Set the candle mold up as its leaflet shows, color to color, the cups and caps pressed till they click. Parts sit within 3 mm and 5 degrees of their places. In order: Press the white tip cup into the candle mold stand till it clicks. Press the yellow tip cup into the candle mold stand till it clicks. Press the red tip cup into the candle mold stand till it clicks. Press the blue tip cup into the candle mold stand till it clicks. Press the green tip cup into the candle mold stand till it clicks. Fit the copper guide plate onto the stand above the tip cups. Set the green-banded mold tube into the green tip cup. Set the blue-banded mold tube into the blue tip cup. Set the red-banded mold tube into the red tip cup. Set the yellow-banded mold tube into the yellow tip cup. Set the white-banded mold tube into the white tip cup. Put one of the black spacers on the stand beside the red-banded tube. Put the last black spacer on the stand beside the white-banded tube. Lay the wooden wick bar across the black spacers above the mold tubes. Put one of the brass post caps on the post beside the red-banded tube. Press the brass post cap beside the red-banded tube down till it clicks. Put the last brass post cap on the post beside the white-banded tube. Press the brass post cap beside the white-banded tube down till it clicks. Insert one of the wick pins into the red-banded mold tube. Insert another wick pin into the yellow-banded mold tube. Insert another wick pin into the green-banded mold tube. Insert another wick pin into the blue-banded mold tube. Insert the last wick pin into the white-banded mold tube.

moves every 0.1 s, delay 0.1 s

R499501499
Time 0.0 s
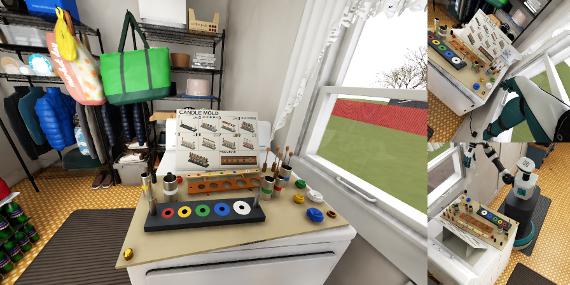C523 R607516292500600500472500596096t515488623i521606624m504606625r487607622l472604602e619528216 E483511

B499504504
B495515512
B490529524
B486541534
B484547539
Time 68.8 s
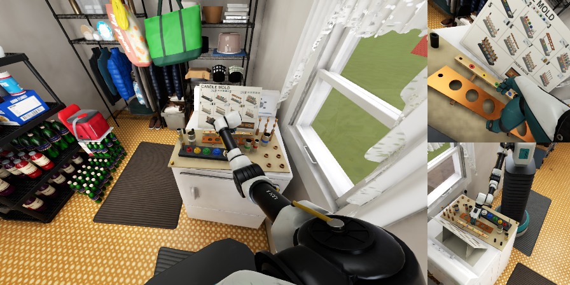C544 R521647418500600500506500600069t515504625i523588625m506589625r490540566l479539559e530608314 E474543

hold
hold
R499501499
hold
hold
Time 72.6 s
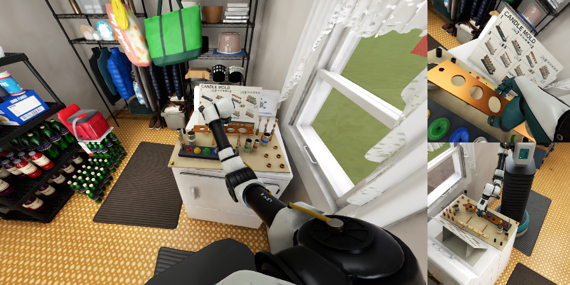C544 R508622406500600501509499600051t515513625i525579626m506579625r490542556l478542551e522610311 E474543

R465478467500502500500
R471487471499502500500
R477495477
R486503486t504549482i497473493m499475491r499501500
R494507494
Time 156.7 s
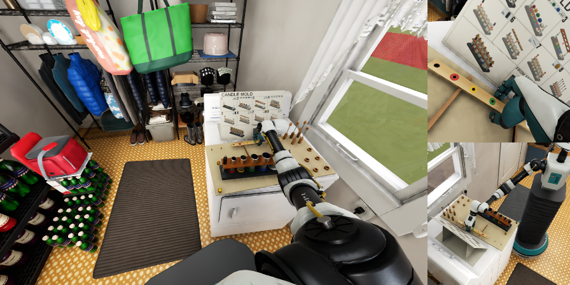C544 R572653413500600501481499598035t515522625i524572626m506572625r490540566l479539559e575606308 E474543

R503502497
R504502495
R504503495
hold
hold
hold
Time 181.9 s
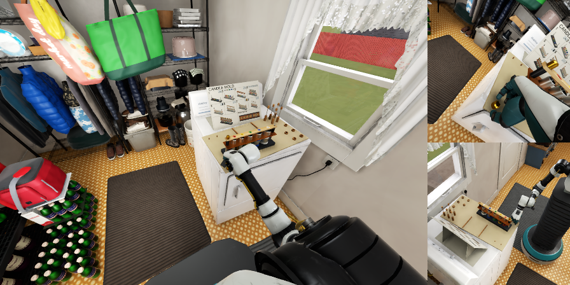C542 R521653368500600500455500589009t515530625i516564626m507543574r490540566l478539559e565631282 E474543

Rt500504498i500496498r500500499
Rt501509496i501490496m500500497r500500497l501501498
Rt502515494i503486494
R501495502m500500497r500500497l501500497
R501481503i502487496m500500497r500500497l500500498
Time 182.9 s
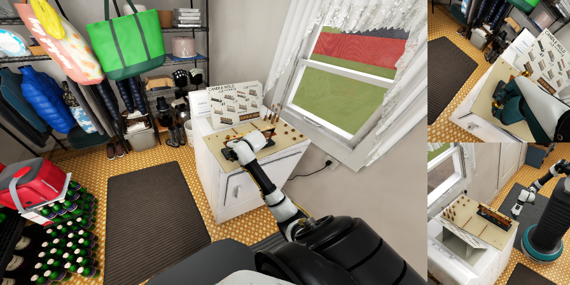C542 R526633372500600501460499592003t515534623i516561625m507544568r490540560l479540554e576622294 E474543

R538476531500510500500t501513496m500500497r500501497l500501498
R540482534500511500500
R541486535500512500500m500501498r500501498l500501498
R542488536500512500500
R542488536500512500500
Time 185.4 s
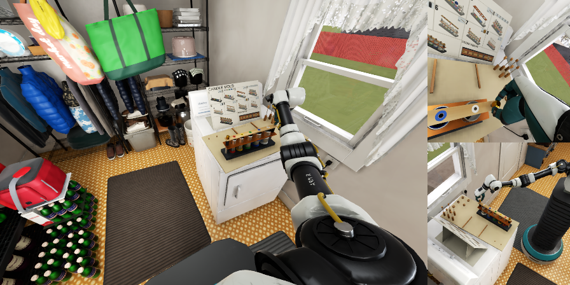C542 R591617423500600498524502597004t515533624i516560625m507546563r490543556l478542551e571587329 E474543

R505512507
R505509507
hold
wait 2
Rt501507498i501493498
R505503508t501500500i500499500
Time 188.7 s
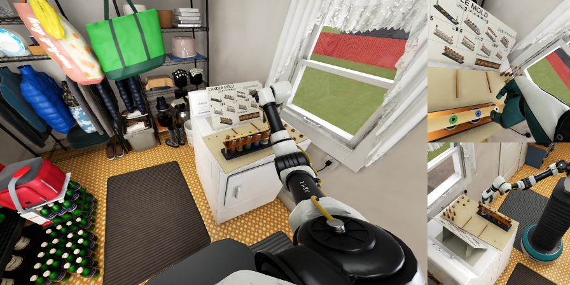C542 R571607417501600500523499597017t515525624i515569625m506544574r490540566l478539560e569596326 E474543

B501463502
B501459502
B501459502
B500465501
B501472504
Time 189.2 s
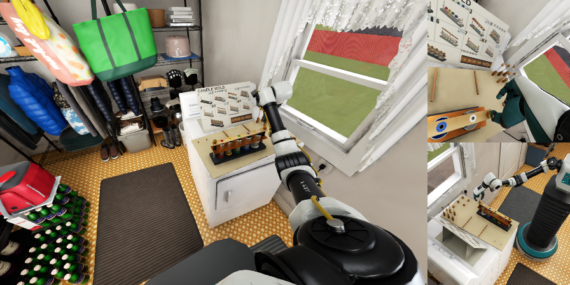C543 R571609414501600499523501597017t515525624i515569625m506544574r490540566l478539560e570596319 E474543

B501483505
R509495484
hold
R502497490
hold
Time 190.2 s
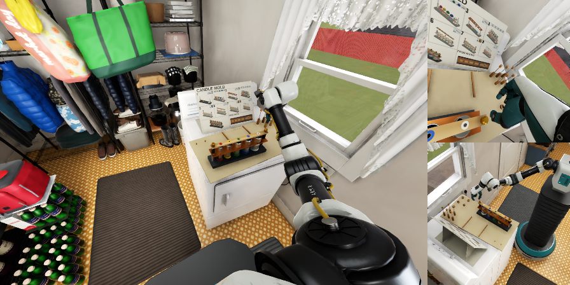C544 R574607410501600500523500597017t515525624i515569625m506544574r490540566l478539560e580597313 E474543

hold
R504507496
R506513495500501501500
R507516495
R505514497
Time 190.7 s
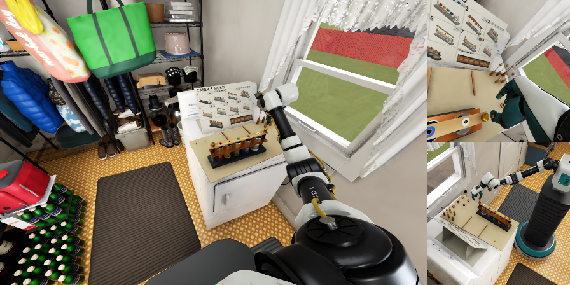C544 R575610409500600500524500597017t515525624i515569625m506544574r490540566l478539560e582598312 E474543

hold
hold
hold
R503503499
hold
R504507499500500501500
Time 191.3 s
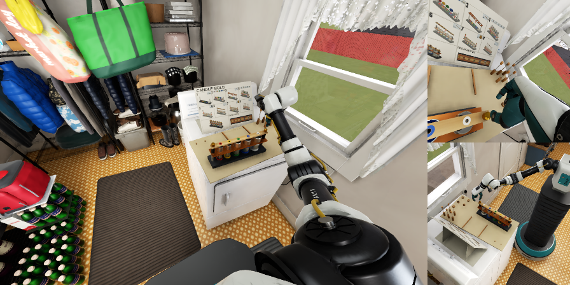C544 R575612408500600500524500597017t515525624i515569625m506544574r490540566l478539560e583599311 E474543

R504513500
R504518500
R503519500
R503519499
R503524498
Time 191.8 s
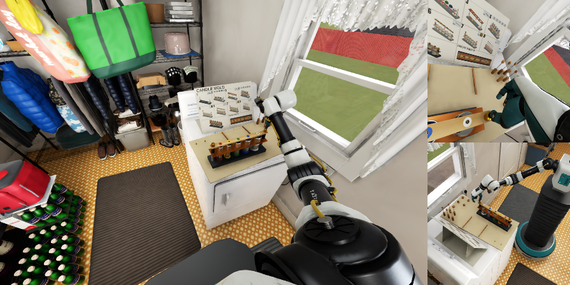C543 R576616410500600501524499597016t515526624i515569625m506544574r490540566l478539560e582600310 E474543

R503526499t500499501
R503526500
R503522501t500496502
R503515501
R503509500t500496503
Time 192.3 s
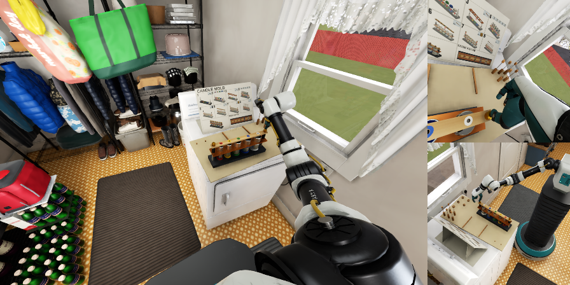C543 R576616411499600501524500597015t515527623i515569625m506544574r490540566l478539560e582600313 E474543

R503503498t500496502
R503501497
R502501496
Rt500499500
hold
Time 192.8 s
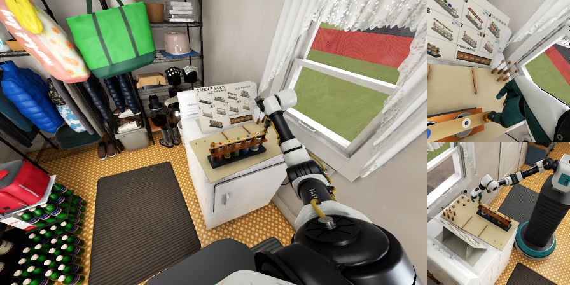C544 R576615409499600499524501597018t515523625i515569625m506544574r490540566l478539560e582600310 E474543

Rt500501500
Rt500502499
hold
R504503498
R505503497
R505502497
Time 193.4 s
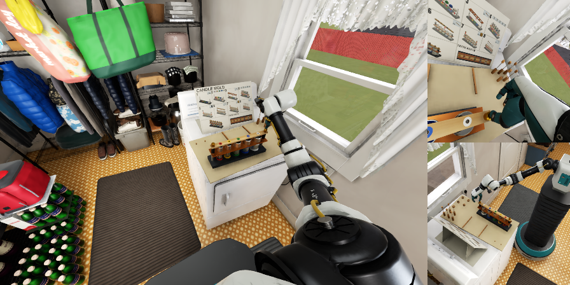C544 R576615409500600500524500597017t515525624i515569625m506544574r490540566l478539560e583600310 E474543

hold
R503502498
hold
hold
R507498502500505500500t500501500i500499500
R512494506500510500500t500505499i500495499m500500499r500500499l501500499
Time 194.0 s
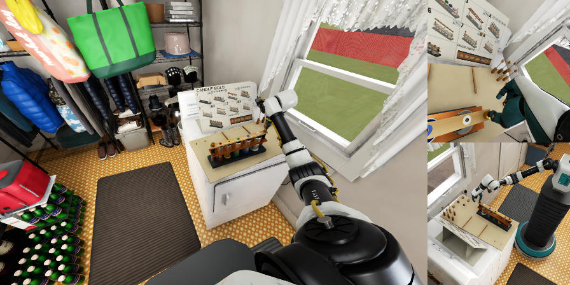C544 R576615408500600500525500597017t515525624i515569625m506544574r490540566l478539560e583600309 E474543

R515495511500515501500t500502500i500498500m500499500r500500501l501500500
R517500513500518500500t500505499i500495499m500500499r500500499l501500499
R518503514500519500500t500498500i500501500m500500501r500500501l500500501
R518505514500519500500t500504499i500495499m500500499r500500499l500500499
R517505513500518500500t500498501i500502501m500500501r500500501l500500501
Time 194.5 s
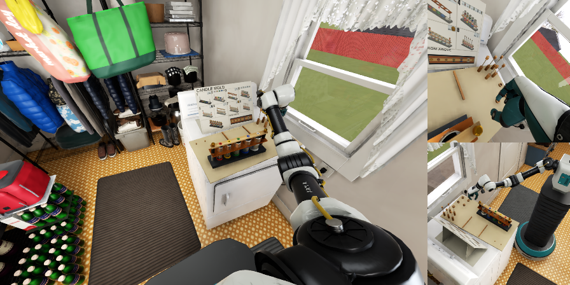C544 R583613415499600500551501586012t515528624i516566625m507544574r490540566l479539559e575596317 E474543

R515505511500516499500t500505499i500496499m500500499r500500499l500500499
R511505508500512499500t500498501i500503501m500500501r500500501l500500501
R508505505500508500500
R506503502501504500500
Ri499501500
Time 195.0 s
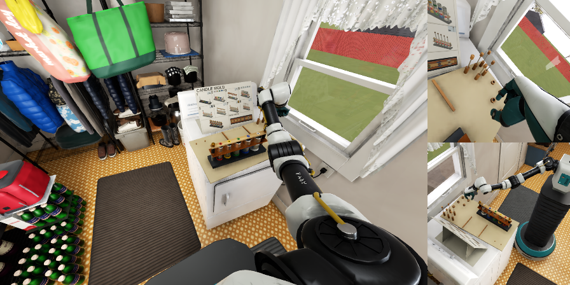C544 R589614420499600500569501572012t515528624i516567626m507543574r490540566l478539560e566588324 E474543

hold
hold
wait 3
R501502498
hold
hold
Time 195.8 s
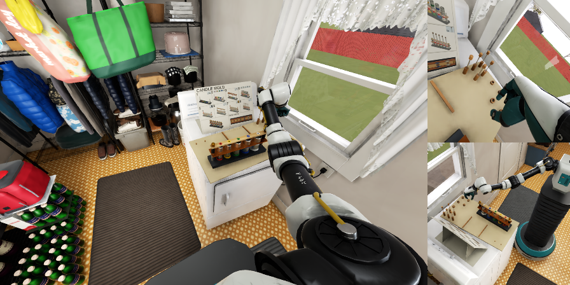C544 R589614420500600501569500572013t515527624i515567625m507543574r490540566l478539560e566588324 E474543

hold
B500499501
B498497502
B496494504
B494490506
B493486509
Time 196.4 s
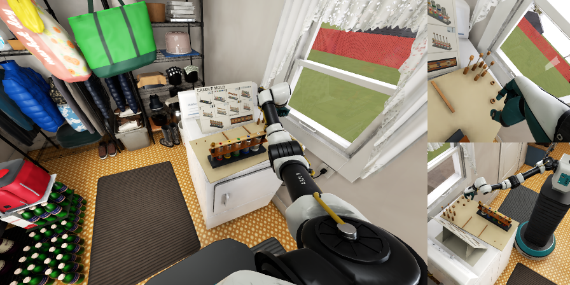C544 R589614420500600501569500572013t515527624i515567625m507543574r490540566l478539560e566589323 E474543

B491483511
B489479513
B487477515
B485474518
B484471519
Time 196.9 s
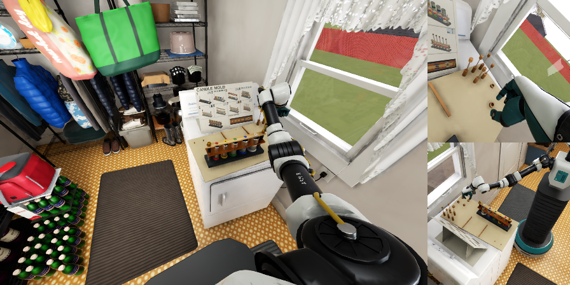C544 R589614420499600501569500572013t515527624i515567625m507543574r490540566l478539560e565589323 E474543

B483468521
B482466522
B480464524
B479461525
R502502499 B478460526
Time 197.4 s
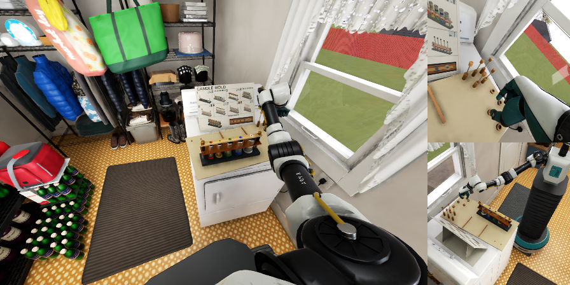C544 R589614420500600501569500572013t515527624i515567625m507543574r490540566l478539560e565589323 E474543

B478459527
B477457527
B476452525
R487502502499500499500 B476453528
B477457529
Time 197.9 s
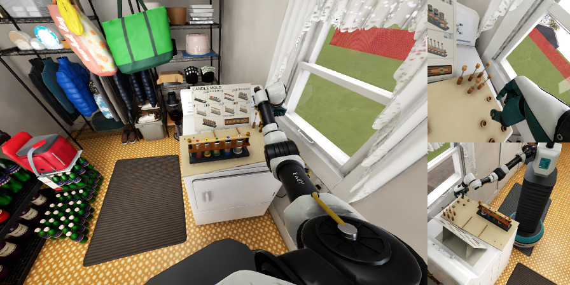C543 R580616421499600500569501572013t515527624i515567625m507543574r490540566l478539560e550589326 E474543

B478458530
B477458530
R503500497 B477459528
B477459527
B478459527
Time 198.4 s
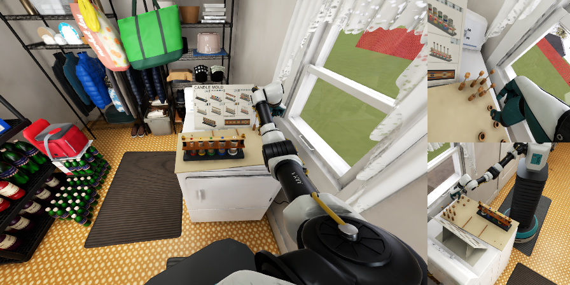C544 R581616421500600500569500572013t515527624i515567625m507543574r490540566l478539560e551590325 E474543

B479460526
B480462524
B480464524
B482467522
B483470520
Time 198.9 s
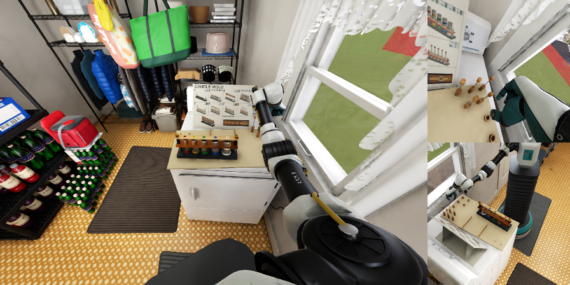C544 R580616421499600500569501572013t515527624i515567625m507543574r490540566l478539560e552589325 E474543

B485472518
B486475516
B488477515
B489481513
B491484510
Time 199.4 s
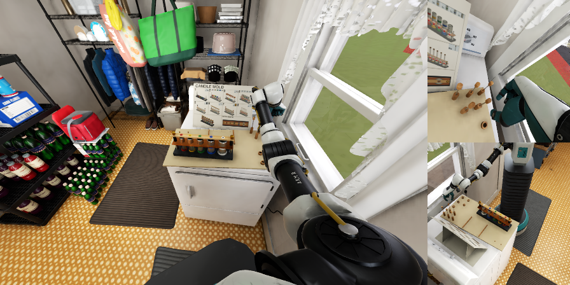C543 R580616421499600500569501572013t515527624i515567625m507543574r490540566l478539560e551589325 E474543

B493488508
B495491506
B497495504
hold
hold
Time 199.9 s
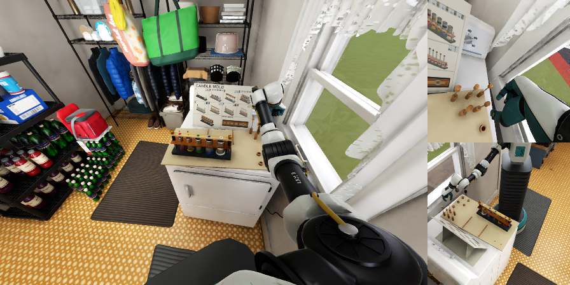C544 R580616421499600500569501572013t515527624i515567625m507543574r490540566l478539560e552589325 E474543

hold
R500503501
R501506503
R501507504
R500505503
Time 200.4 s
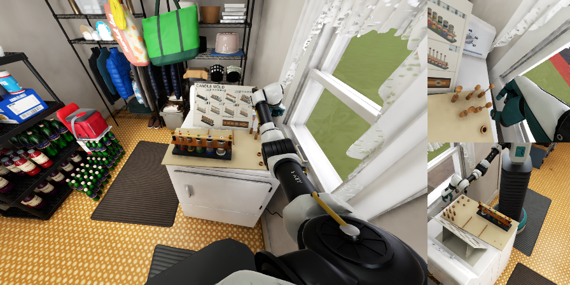C544 R581617422499600500569501572013t515527624i515567625m507543574r490540566l478539560e552588326 E474543

R499503501500500499500
hold
hold
hold
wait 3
R498498497
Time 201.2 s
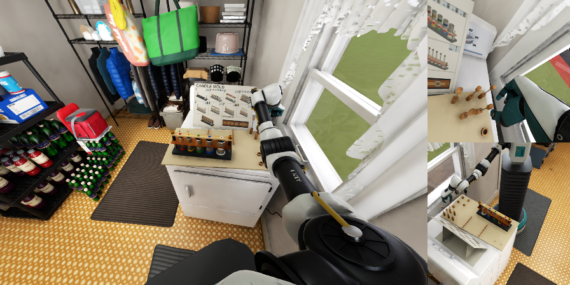C544 R581618423500600500569500572013t515527624i515567625m507543574r490540566l478539560e550587327 E474543

hold
hold
hold
R500510499
R500520499501500500500
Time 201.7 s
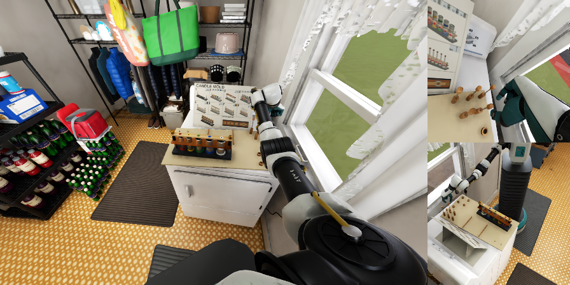C544 R580618423500600500569500572013t515527624i515567625m507543574r490540566l478539560e550587326 E474543

R500523499
R500517499
R500510498
hold
hold
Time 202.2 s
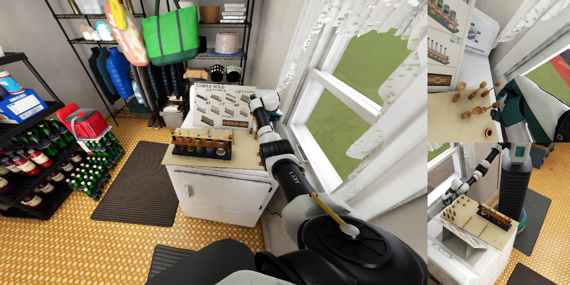C544 R581627423500600500569500572013t515527624i515567625m507543574r490540566l478539560e550589325 E474543

hold
hold
Rt500506500i501495500
hold
Ri501495500
Rt500505500i500495500
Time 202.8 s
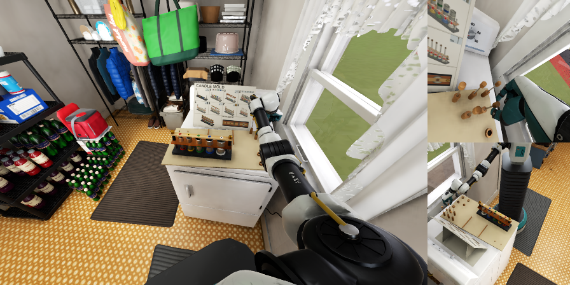C544 R581627423500600500569500572007t515531625i516564626m507543574r490540566l478539560e550590325 E474543

Rt500504500i500495500
Rt500505500i500495500
Rt500503499i500496499r500500499l500500499
Rt500508497i501492497m500500497r500500497l501501498
Rt501513495i502487495l501500497
